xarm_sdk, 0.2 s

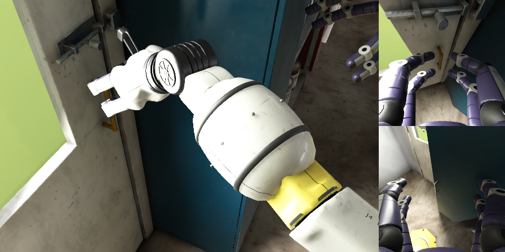R 525 -167 1218, 78 29 -55, 37 -93 3, 202, tips 29 -117 235, 29 116 235, -29 116 235, -29 -116 235. L 1064 28 1150, 63 -48 -61, -57 -82 6, 42, tips 29 34 235, 29 -33 235, -29 -33 234, -29 33 234. Camera 752 697 1745, 13 -68 -72, -98 -18 -1
right.set_servo_cartesian([525.0, -167.1, 1218.0, 176.9, -56.5, 24.3])
right.set_gripper_position(850)
right.move_thumb(29.5, -116.6, 234.6)
right.move_index(29.5, 116.4, 234.7)
right.move_middle(-29.5, 116.4, 234.7)
right.move_ring(-29.5, -116.4, 234.7)
left.set_servo_cartesian([1063.9, 28.2, 1150.0, 174.4, -52.2, -30.3])
left.set_gripper_position(178)
left.move_thumb(29.4, 34.4, 234.8)
left.move_index(29.5, -33.4, 234.6)
left.move_middle(-29.5, -32.7, 234.4)
left.move_ring(-29.5, 32.6, 234.4)

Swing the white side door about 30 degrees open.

right.set_servo_cartesian([525.5, -167.0, 1217.9, 176.8, -56.5, 24.3])
left.set_servo_cartesian([1078.9, 23.0, 1099.0, 176.9, -55.7, -40.8])
left.set_gripper_position(170)
left.move_thumb(29.3, 32.5, 234.8)
left.move_index(29.5, -32.4, 234.6)
left.move_middle(-29.5, -31.7, 234.4)
left.move_ring(-29.5, 31.6, 234.4)
